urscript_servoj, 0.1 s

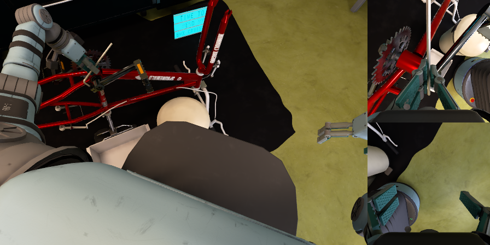R joints 31 24 83 22 -114 -3, 429 -354 628, 0 0 -100, 0 -100 0, 120. L joints 30 48 56 54 -89 -38, 419 504 623, 19 -18 -96, -26 -96 12, 4. Torso joints 133. Camera 79 22 1192, 40 15 -90, 35 -94 0
servoj([0.5379, 0.4159, 1.4422, 0.3894, -1.9907, -0.0578]) # right
rq_move(0) # right
servoj([0.5248, 0.8343, 0.9814, 0.9461, -1.5573, -0.6701]) # left
rq_move(247) # left
set_torso([0.133])

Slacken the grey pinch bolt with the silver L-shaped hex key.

servoj([0.5357, 0.4183, 1.4461, 0.3927, -1.9912, -0.0561]) # right
servoj([0.5247, 0.8444, 0.9967, 0.9504, -1.5778, -0.6528]) # left
rq_move(255) # left
